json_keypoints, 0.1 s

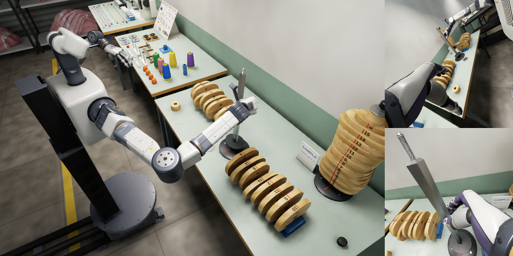R 586 -470 331, 31 73 -60, 93 -37 3, 16, tips 13 30 126, 20 61 127, 4 61 127, -10 40 60, -21 39 55. L 355 251 334, 12 -32 -94, -32 88 -34, 96, tips 15 12 123, 21 -106 124, 4 -106 125, -13 -107 122, -28 -104 102. Base. Camera -110 -998 998, 44 58 -69, 76 -65 -6
{"right": {"points": [548.9, -558.6, 403.7, 569.6, -463.7, 330.8, 603.1, -477.0, 331.9], "thumb": [12.9, 29.8, 126.2], "index": [20.0, 60.6, 126.9], "middle": [3.6, 61.1, 126.5], "ring": [-9.5, 39.7, 60.2], "little": [-21.2, 39.4, 54.7]}, "left": {"points": [340.8, 289.1, 447.0, 336.1, 301.8, 314.4, 373.6, 199.5, 354.0], "thumb": [15.0, 12.0, 123.1], "index": [21.1, -105.7, 124.2], "middle": [4.0, -106.2, 125.3], "ring": [-12.5, -106.9, 121.5], "little": [-28.1, -104.4, 102.2]}, "base": [0.0, 0.0, 0.000]}

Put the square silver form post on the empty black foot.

{"right": {"points": [548.1, -557.7, 386.5, 575.6, -465.8, 313.5, 595.6, -473.8, 314.2], "thumb": [14.7, 38.0, 124.6], "index": [19.9, 54.7, 125.3], "middle": [3.5, 57.5, 125.6], "ring": [-9.6, 39.9, 60.6], "little": [-20.9, 39.3, 55.1]}, "left": {"points": [340.7, 289.3, 447.0, 336.0, 302.0, 314.4, 373.5, 199.6, 354.0]}, "base": [0.1, 0.0, 0.000]}
